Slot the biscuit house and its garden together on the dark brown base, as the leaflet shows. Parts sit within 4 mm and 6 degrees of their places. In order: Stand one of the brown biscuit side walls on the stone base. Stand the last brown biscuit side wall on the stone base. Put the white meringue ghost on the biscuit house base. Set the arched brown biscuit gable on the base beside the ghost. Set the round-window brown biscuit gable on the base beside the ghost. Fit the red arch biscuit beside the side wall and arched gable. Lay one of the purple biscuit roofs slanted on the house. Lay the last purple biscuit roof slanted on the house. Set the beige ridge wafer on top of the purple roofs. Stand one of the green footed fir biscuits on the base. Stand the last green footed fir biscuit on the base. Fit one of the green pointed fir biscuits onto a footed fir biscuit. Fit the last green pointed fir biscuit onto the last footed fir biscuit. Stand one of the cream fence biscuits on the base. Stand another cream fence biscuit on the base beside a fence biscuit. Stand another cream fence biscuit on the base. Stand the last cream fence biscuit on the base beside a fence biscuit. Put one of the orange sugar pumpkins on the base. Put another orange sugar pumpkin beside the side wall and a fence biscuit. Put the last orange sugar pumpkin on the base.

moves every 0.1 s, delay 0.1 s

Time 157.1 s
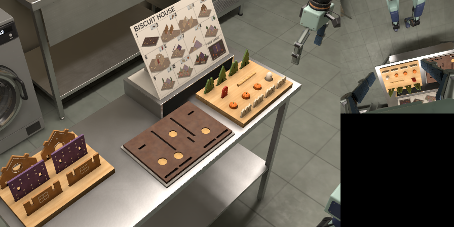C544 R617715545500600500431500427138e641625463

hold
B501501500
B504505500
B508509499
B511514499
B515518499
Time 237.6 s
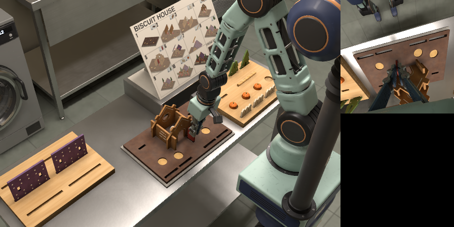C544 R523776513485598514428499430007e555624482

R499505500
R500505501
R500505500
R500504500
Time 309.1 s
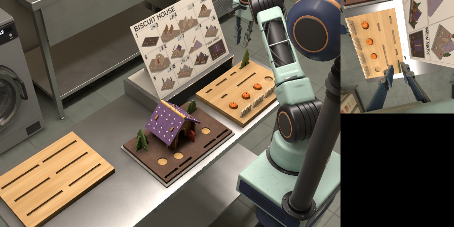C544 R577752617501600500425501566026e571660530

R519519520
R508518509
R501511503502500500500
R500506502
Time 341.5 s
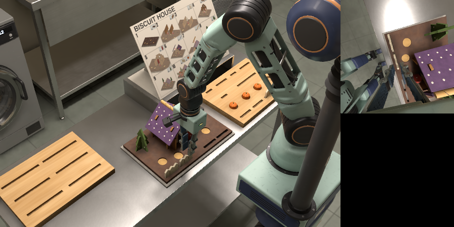C544 R517772492500600503431498573025e545624458

R537493536
R538496537
R538497538
R538498537500499499500
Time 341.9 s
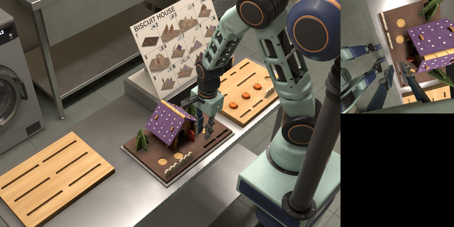C544 R532767507499600502432498573026e554620467

R538498538
R538498538
R538498538
R538498538
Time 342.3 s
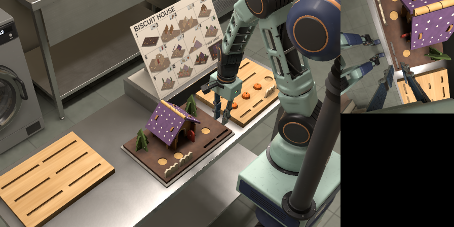C544 R549766523500600501431499572026e559621477

R538498538
R539498538500499499500
R538498538
R538498538
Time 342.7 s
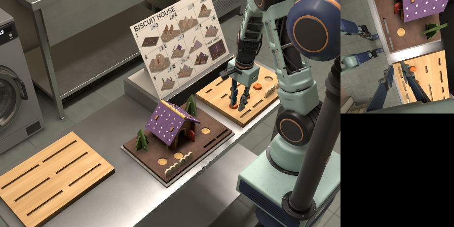C544 R566765540500600501430499572026e564623488

R538497538
R539497538
R539498538
R538499537
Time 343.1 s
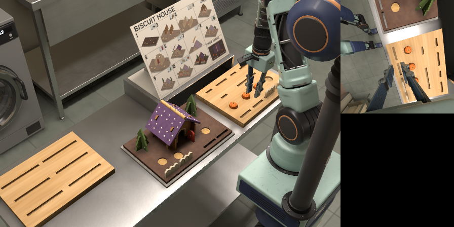C544 R583764557500600501430500571026e569628499

R538501537500499499500
R533509533
R528516528
R517517517
